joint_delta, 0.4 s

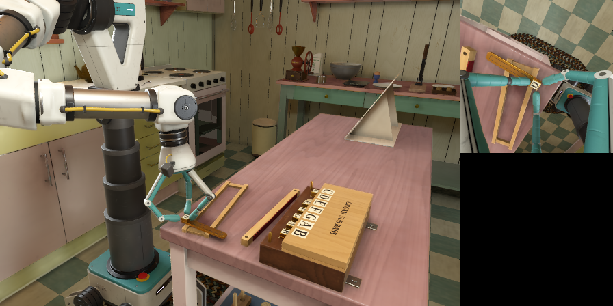R joints 51 60 -73 116 -122 80 63, 411 -221 -2, 14 -2 -99, -98 12 -14, 26, tips 0 -20 167, 17 10 167, -16 10 166. Torso joints 410. Base. Camera 804 -779 438, -42 84 -35, 89 45 1

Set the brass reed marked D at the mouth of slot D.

R491499495500489492505503t500499501i502501501m498501501 B500500500
